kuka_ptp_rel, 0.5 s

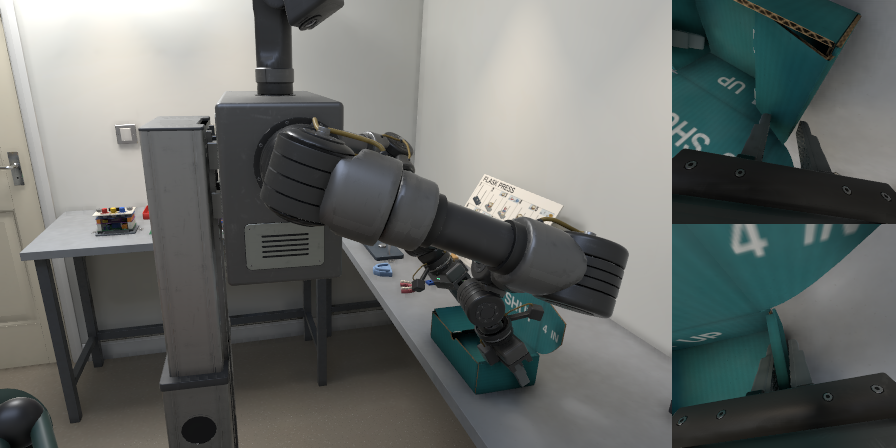R joints 71 15 -109 100 -65 -52 -12, 526 -107 28, 51 -1 -86, 4 -100 3, 13. L joints 75 30 -115 114 -26 -51 -25, 519 98 76, 55 -32 -77, -2 92 -39, 34. Torso joints 810. Base. Camera 0 -820 624, 18 93 -32, 98 -19 0

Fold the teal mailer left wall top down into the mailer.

R: PTP_REL {A1 0.03, A2 -0.10, A3 0.01, A4 -0.01, A5 -0.17, A6 0.00, A7 0.17}
L: PTP_REL {A1 0.62, A2 -11.87, A3 1.03, A4 -6.14, A5 -28.77, A6 -2.85, A7 19.54}
L: GRIP(24.2)
